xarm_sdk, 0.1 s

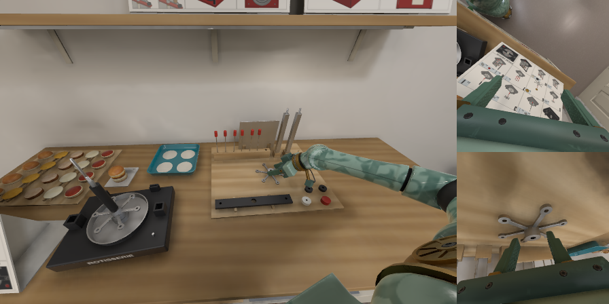R 497 -405 940, 60 29 -74, -43 90 0, 50. L 450 601 1245, 0 0 -100, -1 100 0, 110. Base. Head -23 39. Camera 131 -33 1430, 72 -30 -63, -38 -92 0
right.set_servo_cartesian([497.3, -405.4, 940.5, 179.7, 42.0, -154.6])
right.set_gripper_position(385)
left.set_servo_cartesian([449.7, 600.7, 1245.1, 179.7, -0.1, -179.5])
left.set_gripper_position(850)
base.move(0.0, 0.0, 0.0)
head.move(-22.5, 38.8)

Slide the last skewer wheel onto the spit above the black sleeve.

right.set_servo_cartesian([505.9, -401.1, 930.0, 179.8, 42.1, -154.6])
right.set_gripper_position(389)
left.set_servo_cartesian([449.4, 601.0, 1245.1, 179.8, -0.1, -179.5])
base.move(0.1, 0.1, 0.0)
